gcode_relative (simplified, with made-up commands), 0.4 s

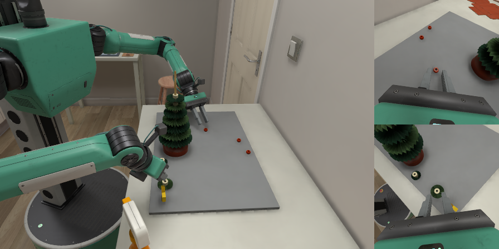R 600 -209 84, 14 51 -85, 97 -26 0, 26. L 632 177 49, 58 -49 -65, -64 -77 0, 26. Base. Camera 829 -668 591, -25 80 -55, 95 32 2

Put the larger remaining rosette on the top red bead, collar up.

T2 G91 G1 X16.1 Y-13.1 Z-18.0 A0.0 B0.2 C0.0 S19.9
